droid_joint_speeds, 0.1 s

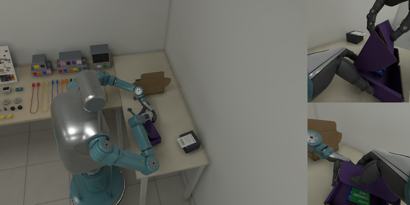R joints 59 26 -73 126 18 -81 98, 439 27 970, 10 50 -86, 99 -4 9, 33, tips 16 23 124, 21 70 125, 4 72 125. L joints 56 38 -69 83 108 -45 -8, 470 71 859, -44 -51 -74, -77 64 1, 96, tips 15 12 123, 21 -97 126, 4 -107 126. Torso joints 315. Base. Camera -21 -885 2387, 31 55 -78, 90 -42 6

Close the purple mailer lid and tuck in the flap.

[-0.41, 0.04, -0.65, 0.21, -1.68, 0.01, 0.19, 0.65, 0.000, 0.000, 0.000, 0.000, 0.000, 0.000, 0.000, 0.000, 0.000, 0.00, 0.00, 0.00, 0.00, 0.00, 0.00, 0.00, 0.00, 0.000, 0.000, 0.000, 0.000, 0.000, 0.000, 0.000, 0.000, 0.000, 0.000, 0.000, 0.000, 0.00]
